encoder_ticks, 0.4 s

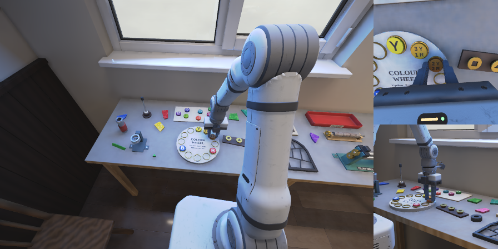R joints -11 28 121 0 31 5, 492 88 795, -1 0 -100, 11 -99 0, 31. Torso joints 414. Camera 0 161 1442, 64 9 -76, 14 -99 0
1917,2371,3427,2051,2400,2101,31,414

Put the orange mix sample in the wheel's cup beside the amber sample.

1918,2371,3427,2051,2400,2101,41,414
